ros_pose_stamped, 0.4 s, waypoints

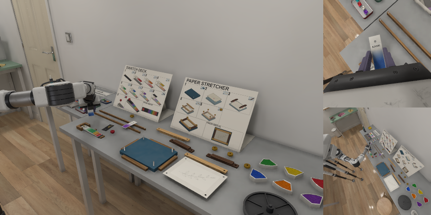R 701 209 91, 8 57 -82, 99 -15 -1, 33. Base. Camera 428 -1149 680, 44 80 -41, 87 -50 -3
pose: {position: {x: 0.7006, y: 0.2092, z: 0.0907}, orientation: {x: -0.725, y: -0.620, z: -0.225, w: 0.198}}
gripper: {position: 0.0329}
base: {forward: 0.0000, left: 0.0000, turn_left: 0.000}

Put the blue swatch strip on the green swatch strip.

pose: {position: {x: 0.6732, y: 0.1691, z: 0.0728}, orientation: {x: -0.593, y: -0.748, z: -0.180, w: 0.238}}
gripper: {position: 0.0008}
